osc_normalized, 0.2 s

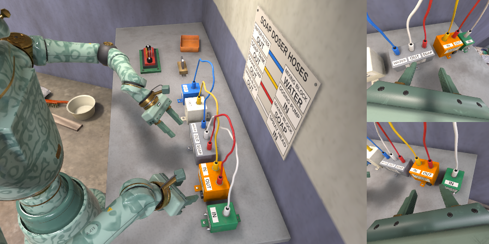R 588 -273 994, 61 39 -69, 53 -85 0, 57. L 588 -21 991, 61 -39 -69, -54 -84 0, 56. Base. Camera 524 -644 1690, 10 68 -73, 99 -15 0

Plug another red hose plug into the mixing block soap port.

[-0.208, -0.055, 0.122, -0.077, 0.107, 0.004, -0.09, -0.209, 0.057, 0.139, 0.069, 0.108, -0.012, -0.10, 0.000, 0.000, 0.000]
